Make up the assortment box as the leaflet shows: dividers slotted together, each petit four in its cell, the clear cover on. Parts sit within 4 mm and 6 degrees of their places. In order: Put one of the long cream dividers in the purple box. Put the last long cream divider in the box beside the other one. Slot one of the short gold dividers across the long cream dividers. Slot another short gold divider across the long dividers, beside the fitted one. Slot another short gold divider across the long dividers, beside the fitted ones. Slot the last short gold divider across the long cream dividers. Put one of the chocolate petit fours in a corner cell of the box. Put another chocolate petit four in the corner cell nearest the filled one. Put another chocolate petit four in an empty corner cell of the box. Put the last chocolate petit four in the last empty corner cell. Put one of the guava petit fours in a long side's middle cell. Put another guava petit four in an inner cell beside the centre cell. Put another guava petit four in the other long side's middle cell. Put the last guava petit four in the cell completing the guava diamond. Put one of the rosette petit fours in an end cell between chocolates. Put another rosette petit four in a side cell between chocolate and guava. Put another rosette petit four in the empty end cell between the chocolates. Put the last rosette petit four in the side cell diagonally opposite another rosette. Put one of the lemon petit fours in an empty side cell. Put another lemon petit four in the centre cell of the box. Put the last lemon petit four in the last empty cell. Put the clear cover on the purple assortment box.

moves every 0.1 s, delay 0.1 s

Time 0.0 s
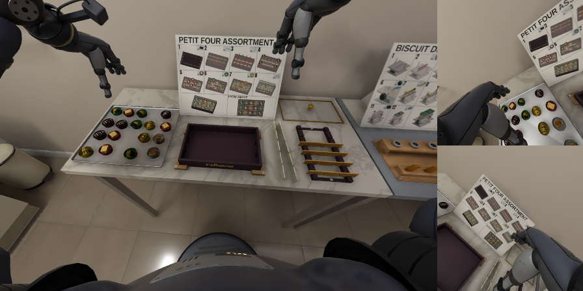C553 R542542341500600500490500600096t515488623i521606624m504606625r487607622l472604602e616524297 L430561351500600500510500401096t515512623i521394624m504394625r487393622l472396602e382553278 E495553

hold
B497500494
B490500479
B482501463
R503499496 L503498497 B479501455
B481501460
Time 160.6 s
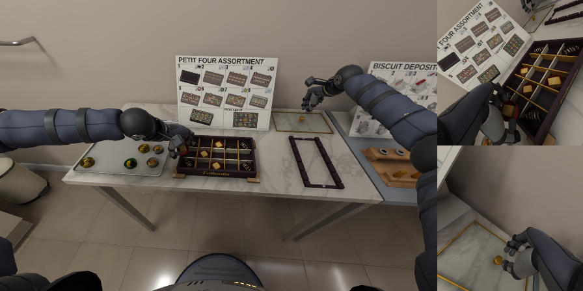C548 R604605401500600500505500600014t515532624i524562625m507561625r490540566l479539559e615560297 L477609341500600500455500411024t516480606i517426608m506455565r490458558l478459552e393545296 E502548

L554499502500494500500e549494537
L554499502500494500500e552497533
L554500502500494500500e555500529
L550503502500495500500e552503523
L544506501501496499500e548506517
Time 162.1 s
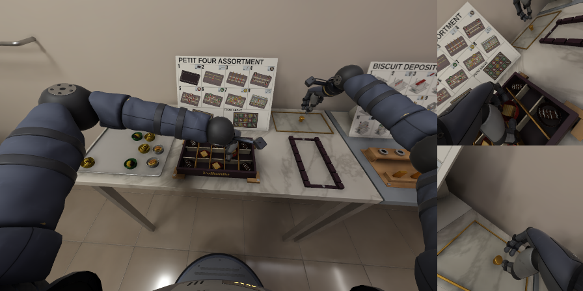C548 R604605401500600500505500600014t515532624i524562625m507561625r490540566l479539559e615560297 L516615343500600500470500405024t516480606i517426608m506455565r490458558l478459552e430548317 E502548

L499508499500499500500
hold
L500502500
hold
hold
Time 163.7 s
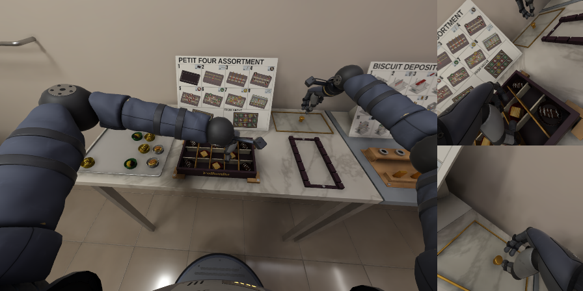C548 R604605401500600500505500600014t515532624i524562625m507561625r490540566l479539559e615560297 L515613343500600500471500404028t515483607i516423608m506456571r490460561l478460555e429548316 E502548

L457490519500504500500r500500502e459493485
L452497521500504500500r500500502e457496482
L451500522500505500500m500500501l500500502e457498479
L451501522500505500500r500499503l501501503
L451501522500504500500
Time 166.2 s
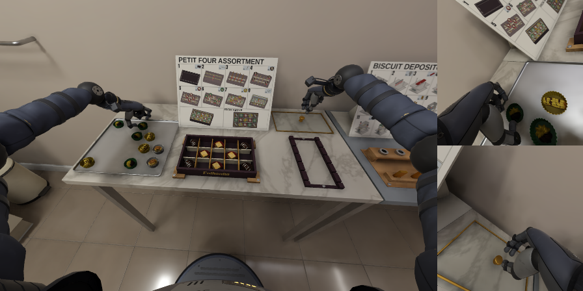C548 R604605401500600500505500600014t515532624i524562625m507561625r490540566l479539559e615560297 L414617387500600500442501419028t515483607i516422608m506456574r491460566l479461560e388557291 E502548

L500509498
L500511498e500500500
L500509499e501499502
L501505500e501501501
hold
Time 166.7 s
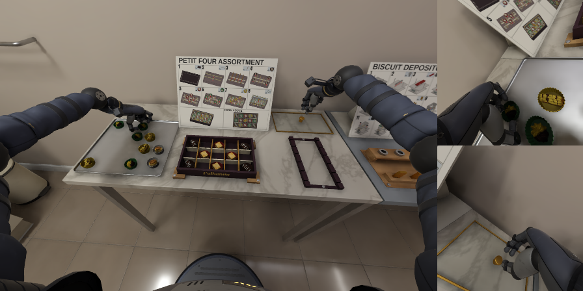C548 R604605401500600500505500600014t515532624i524562625m507561625r490540566l479539559e615560297 L414622386500600500442500419028t515483607i516422608m506456574r491460566l479461560e388558291 E502548

L500500500
hold
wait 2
Lt501495500i501505500
hold
Li501505500
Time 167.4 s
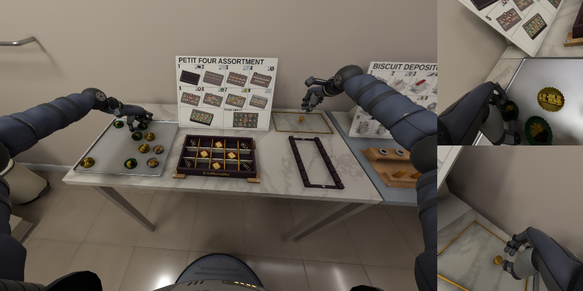C548 R604605401500600500505500600014t515532624i524562625m507561625r490540566l479539559e615560297 L414622386500600500442500419025t516481607i516425608m506456574r491460566l479461560e388558291 E502548

Lt500500499i500501499
Lt500498499i500504498m500500497r500500498l500500498
Lt500497499r500500497
Lt500496499m500500497l501500497
Lm500500497r500500497
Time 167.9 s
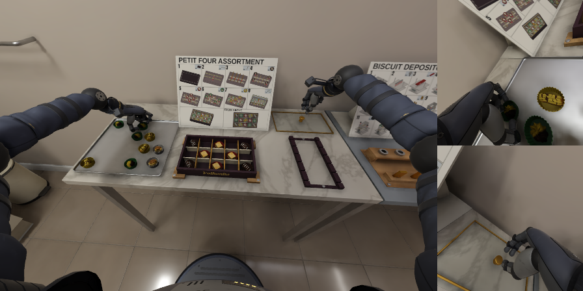C548 R604605401500600500505500600014t515532624i524562625m507561625r490540566l479539559e615560297 L414622386500600500442500419024t516481606i516426607m506456572r491460564l479461558e388558291 E502548

L500494500m500500497r500500497l501500497
L500486500m500500497
L505476496500498500500m500500497r499500497l500500498
L515468490499495500500
L526472482499492501500m500500497r500499498l500499498
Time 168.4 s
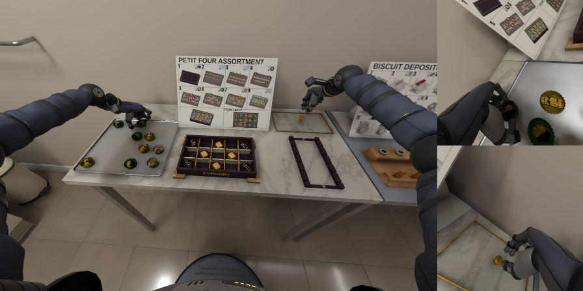C548 R604605401500600500505500600014t515532624i524562625m507561625r490540566l479539559e615560297 L416615385500600500443500418024t516480606i516426607m506456567r490460560l479461554e386554289 E502548

L537485474500488500500
L544497469500486500500e491484487
L546500469500486499500m500499500r499499499l500499499e496485493
L546499469500485499500
L546499469499485500500
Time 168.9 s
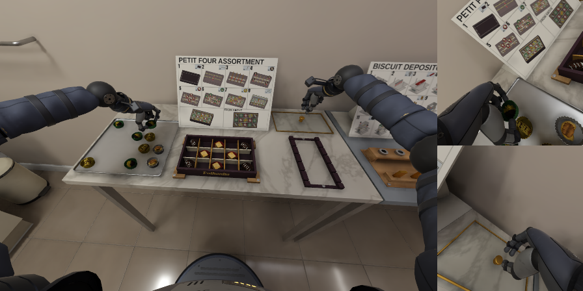C548 R604605401500600500505500600014t515532624i524562625m507561625r490540566l479539559e615560297 L437609372500600500463500407024t516480606i516426607m506456565r490459558l479459552e382546284 E502548

L546499469499485500500r500498499
L546500469500485499500
L546500469500485499500
L546499469500485500500e525495526
L544501471499486500500e531494529
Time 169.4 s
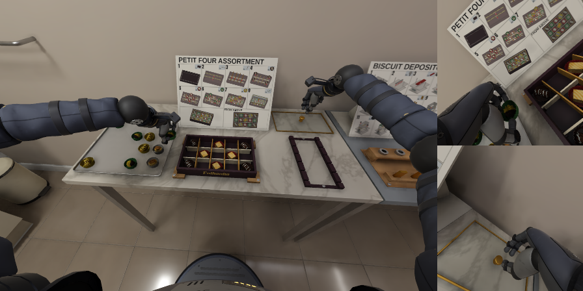C548 R604605401500600500505500600014t515532624i524562625m507561625r490540566l479539559e615560297 L461608355500600501490501401024t516480606i516426607m506455565r490457557l479459552e390544293 E502548

L541505473499487500500e533497529
L531510479500490500500
L515514489500495500500
L504513497
hold
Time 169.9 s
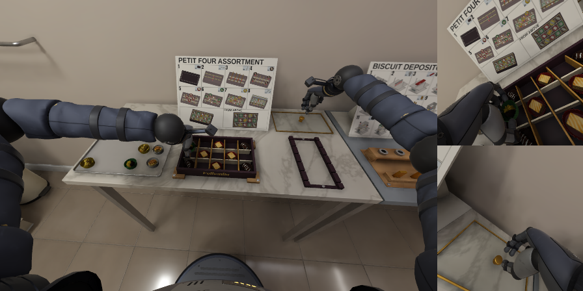C548 R604605401500600500505500600014t515532624i524562625m507561625r490540566l479539559e615560297 L477613345500600500506500400024t516480606i516426607m506455565r490457557l479459552e401546303 E502548

hold
L500500500
hold
L499501499500499500500
L499503498500497500500
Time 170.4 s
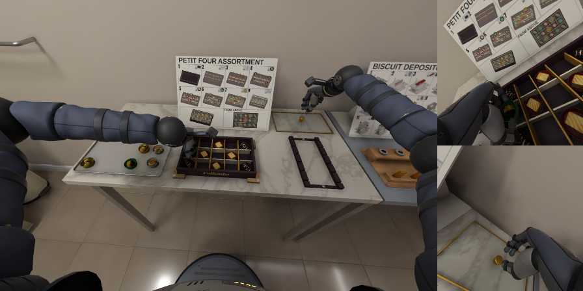C548 R604605401500600500505500600014t515532624i524562625m507561625r490540566l479539559e615560297 L477614345500600500507500400024t516480606i516426607m506455565r490457557l479459552e401546303 E502548

L499505498500496500500
L500507499
L500507499
hold
hold
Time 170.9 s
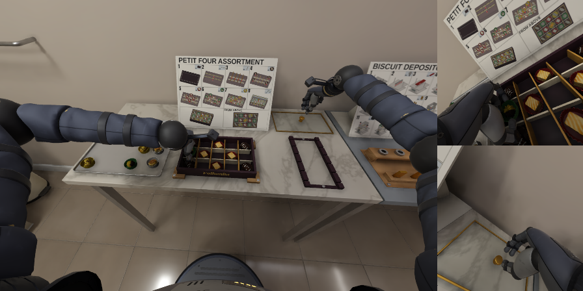C548 R604605401500600500505500600014t515532624i524562625m507561625r490540566l479539559e615560297 L476617345500600500510500401024t516480606i516426607m506455565r490457557l479459552e402548304 E502548

hold
Lt500498500i500502500
Lt500500499i500501500
L500500500t498501500i500499500
Lt499502501i500498500
Lt500502501
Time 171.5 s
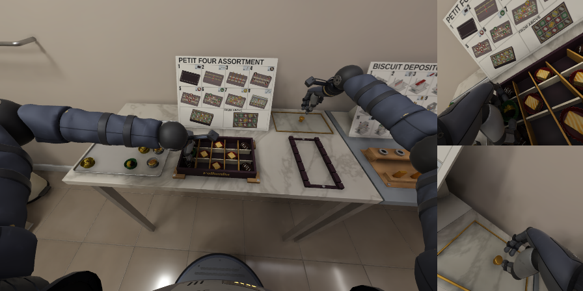C548 R604605401500600500505500600014t515532624i524562625m507561625r490540566l479539559e615560297 L476617345500600500510500401026t515481606i516425608m506455565r490457557l479459552e402548304 E502548

Lt500501500
L500495500t501501500i500499500m500500502r500501502l500501501
L498486500m500501505r500500503l500501504
L487482498m500501507r500500504l500501503
L469484494t500501500r500500504e470489476
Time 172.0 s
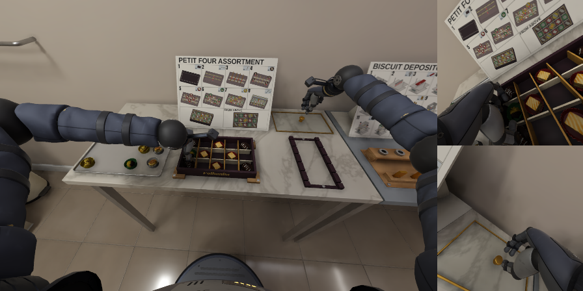C548 R604605401500600500505500600014t515532624i524562625m507561625r490540566l479539559e615560297 L476613344500600500510500401028t516483607i516423608m506456568r490458559l478460555e399546302 E502548

L455491491500501500500m500500504r500500503l500500502e460494465
L448497490e455501456
L446501490500501500500r500500502e457506451
L446502490500502500500m500500501l500500502e460509446
L447501490e465509444
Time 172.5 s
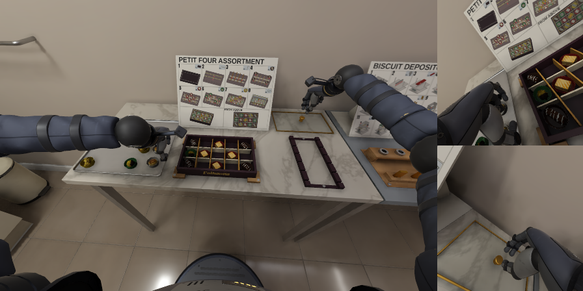C548 R604604401500600500505500600014t515532624i524562625m507561625r490540566l479539559e615560297 L451610340500600501509501400029t516484607i516423608m506456574r490458564l478460557e379546278 E502548

L447502489r500501501
L448504490499501500500l501500501
L452508491r500501501
L465511494500501500500r500501501
L482514497l500501501
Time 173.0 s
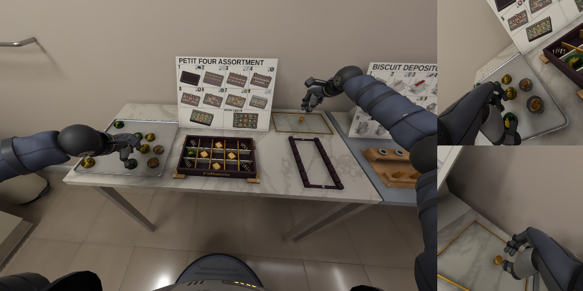C548 R604605401500600500505500600014t515532624i524562625m507561625r490540566l479539559e615560297 L424614334500600500507500400029t516484607i516423608m506456574r490459565l479460559e368553252 E502548

L494513499
L499507500
hold
hold
Re500504501 L500504499e500508500
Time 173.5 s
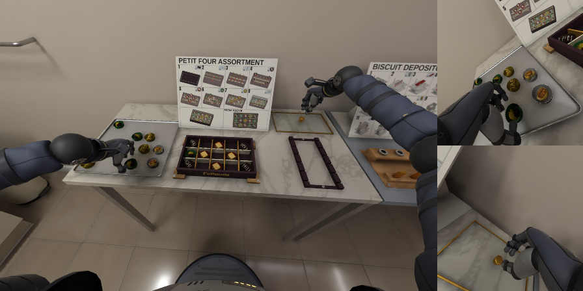C548 R604605401500600500505500600014t515532624i524562625m507561625r490540566l479539559e615560297 L422618333500600500506500400029t516484607i516423608m506456574r490460566l478461560e368554251 E502548

L501509499500500501500
L500510499
L500508500
L500506499
hold
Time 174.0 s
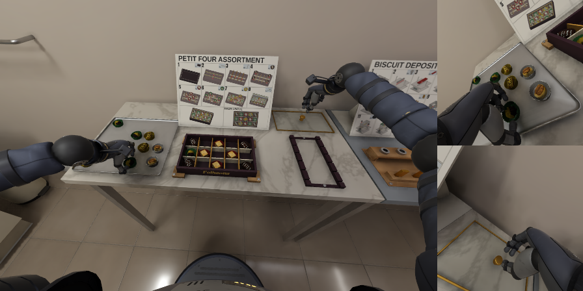C548 R604603401500600500505500600014t515532624i524562625m507561625r490540566l479539559e615559297 L422620333499600500506500400029t516484607i516423608m506456574r490460566l478461560e368554251 E502548

hold
hold
Lt501495499i500505500
hold
Lt501495500i501505500
Lt500499500i500501499l501500499
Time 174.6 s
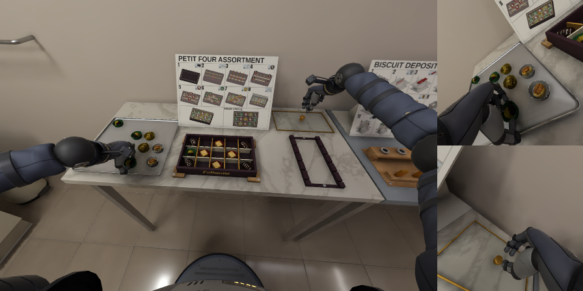C548 R604603401500600500505500600014t515532624i524562625m507561625r490540566l479539559e615559297 L422620333499600500506500400025t516481606i516426608m506456574r490460566l478461560e368554251 E502548

Lt500497499i501503498m500500497r500500498l501499498
Lr500500497l501500497
Li500504499m500500497r500500497
L500500501m500500497r500500497l500500497
L500495501m500500497r500500497
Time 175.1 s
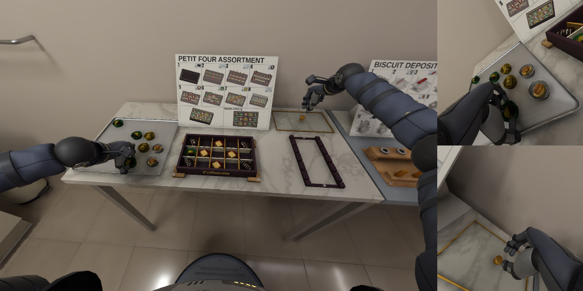C548 R604603401500600500505500600014t515532624i524562625m507561625r490540566l479539559e615559297 L422620333499600500506500400024t516480606i516426607m506456571r490460563l479461557e368554251 E502548

L500485500m500500497r500500497l500500498
L506475499500503500500m500500497r500500497l500499498
L516469499500508500500
L527474498500513500500m500500497r500499498l500499498
L536487498500517500500
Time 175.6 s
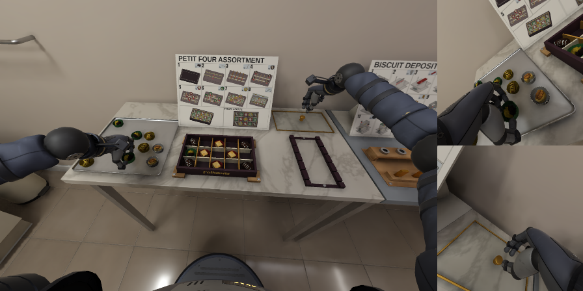C548 R604603401500600500505500600014t515532624i524562625m507561625r490540566l479539559e615559297 L426609333499600500498500400024t517480606i516426607m506456566r490460559l479460553e368552253 E502548

L541497498500519500500
L542500498500520500500m500499500r499498499l500499499
L542500498500520500500e510491528
L541500497499520499500
L541499498500520499500
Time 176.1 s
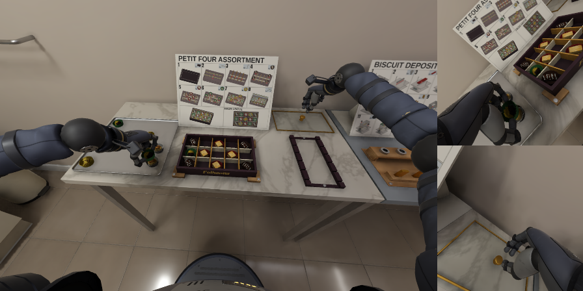C548 R604603401500600500505500600014t515532624i524562625m507561625r490540566l479539559e615559297 L448607332499600500464500407024t517480606i516426607m506455565r490458557l478459552e373548266 E502548

L541500497500520499500
L541500497500520500500
L542499498500520500500
L542499498500520499500e521491531
L541499498500520499500
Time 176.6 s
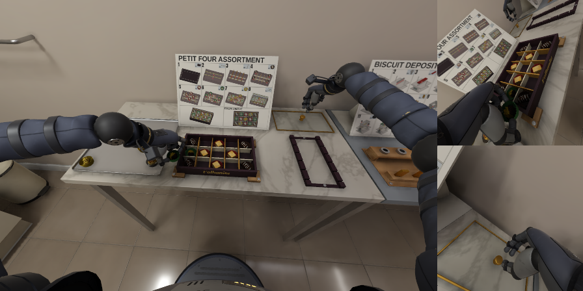C548 R604603401500600500505500600014t515532624i524562625m507561625r490540566l479539559e615559297 L470607331499600500432500427024t517480606i516426607m506455565r490457557l478459552e382545283 E502548

L541499497500519500500
L541500497500519500500
L542500498500520499500
L542500498500520499500
L541500497500520500500e532500526
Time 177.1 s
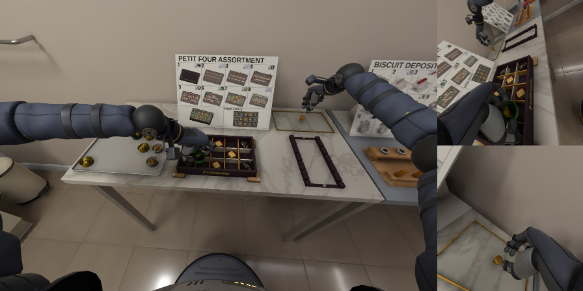C548 R604603401500600500505500600014t515532624i524562625m507561625r490540566l479539559e615559297 L492607331500600500410500456024t517480606i516426607m506455565r490457557l478459552e397544299 E502548

L541499497500520500500e533499524
L540500498500519499500e534503522
L538503498500518499500
L529508498500514500500
L515515499500507500500
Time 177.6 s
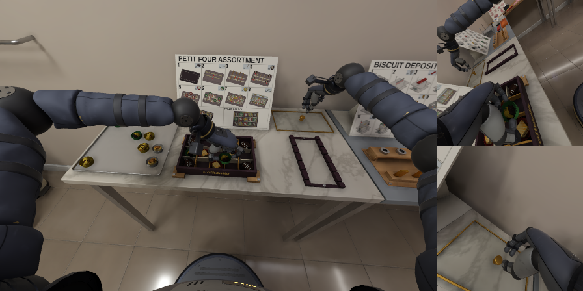C548 R604603401500600500505500600014t515532624i524562625m507561625r490540566l479539559e615559297 L513608330500600500401500489024t517480606i516426607m506455565r490457557l478459552e414547311 E502548

L504514500t500497499
hold
L499501499
hold
hold
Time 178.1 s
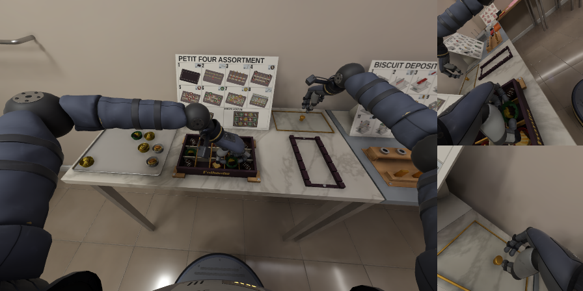C548 R604603401500600500505500600014t515532624i524562625m507561625r490540566l479539559e615559297 L515613330500600500400500493024t517480606i517427607m506455565r490457557l478459552e416549312 E502548

L500502500500502500500
L501505500500503500500
L501507500
L500507500
L500504500
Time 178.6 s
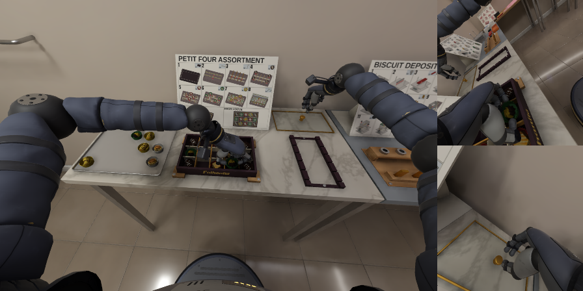C548 R604603401500600500505500600014t515532624i524562625m507561625r490540566l479539559e615559297 L516615330500600500400500495024t517480606i517427607m506455565r490457557l478459552e416551312 E502548

hold
L500500500
hold
Lt500498500i500503500
Lt500499500i500501500
Lt500501500i500499500
